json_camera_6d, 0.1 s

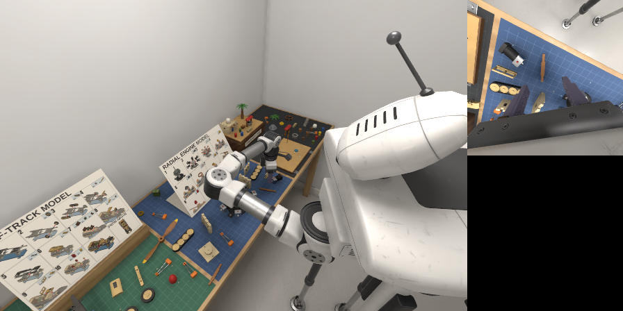R 176 101 1172, 3 77 64, 3 64 -77, 66. Base. Camera 965, -3 -76 -65
{"arm": {"position": [0.176, 0.101, 1.172], "rotation": [0.999, -0.041, 0.001, 0.027, 0.637, -0.770], "gripper": 0.066}, "base": [0.000, 0.000, 0.000]}

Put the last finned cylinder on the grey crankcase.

{"arm": {"position": [0.212, 0.078, 1.210], "rotation": [0.927, -0.260, 0.272, 0.375, 0.584, -0.719], "gripper": 0.066}, "base": [0.000, 0.000, 0.000]}
